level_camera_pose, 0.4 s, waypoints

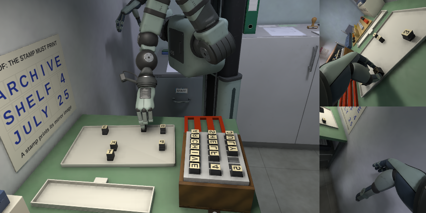R -136 175 1071, 0 100 0, -93 0 -36, 81, tips 13 -10 103, 18 89 104, 3 90 105, -11 90 102. L -70 397 633, -1 100 -1, 4 1 100, 8, tips 13 -24 104, 13 -53 105, 5 -36 62, -9 -34 55. Base. Camera 425, -2 47 88, 100 5 0
R466544518500600500407500464081t500500500i500500500m500500500r500500500 L483599408499600499504501600008t500500500i500500500m500500500r500500500 B500500500

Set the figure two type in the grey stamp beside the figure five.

L483599409500600500504500600000t501489497i502510497m500500495r500500496
